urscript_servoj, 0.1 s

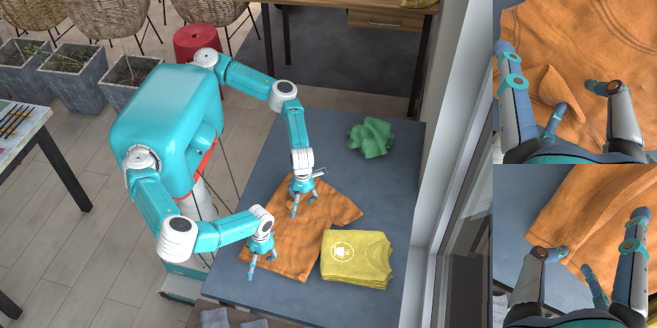R joints 88 65 -105 111 93 -61 67, 410 -281 27, -6 0 -100, 99 -12 -6, 31, tips 0 -22 123, 92 0 112, 0 22 123, -96 0 108. L joints 79 11 -72 65 -102 86 60, 482 -22 31, -2 -1 -100, 99 -13 -2, 42, tips 0 28 123, 95 0 110, 0 -28 124, -94 0 110. Torso joints 413. Base. Camera 766 -1003 1369, -30 60 -74, 94 32 -12
servoj([1.5380, 1.1367, -1.8325, 1.9371, 1.6148, -1.0586, 1.1675]) # right
rq_move(193) # right
set_thumb([0.000, -0.022, 0.123]) # right
set_index([0.092, 0.000, 0.112]) # right
set_middle([0.000, 0.022, 0.123]) # right
set_ring([-0.096, 0.000, 0.108]) # right
servoj([1.3868, 0.1967, -1.2524, 1.1264, -1.7799, 1.4959, 1.0464]) # left
rq_move(169) # left
set_thumb([0.000, 0.028, 0.123]) # left
set_index([0.095, 0.000, 0.110]) # left
set_middle([0.000, -0.028, 0.124]) # left
set_ring([-0.094, 0.000, 0.110]) # left
set_torso([0.413])
set_base([0.000, 0.000, 0.0000])

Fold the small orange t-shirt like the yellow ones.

servoj([1.5382, 1.1305, -1.8213, 1.9007, 1.5934, -1.0483, 1.1548]) # right
rq_move(194) # right
set_index([0.095, 0.000, 0.109]) # right
set_ring([-0.097, 0.000, 0.108]) # right
servoj([1.4018, 0.1674, -1.2526, 1.0297, -1.7843, 1.4733, 0.9824]) # left
set_index([0.097, 0.000, 0.108]) # left
set_ring([-0.097, 0.000, 0.107]) # left
set_base([0.000, 0.000, -0.0005])
